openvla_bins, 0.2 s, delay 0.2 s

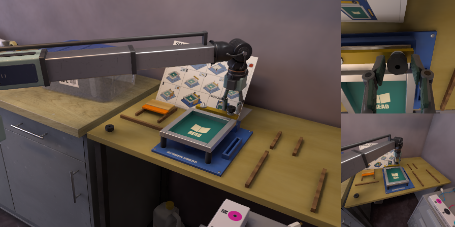R 234 -21 1274, -4 89 45, 87 25 -43, 43. Base. Camera 644, 4 -89 -45

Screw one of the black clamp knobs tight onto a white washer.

128 128 128 129 57 93 115 128 128 128
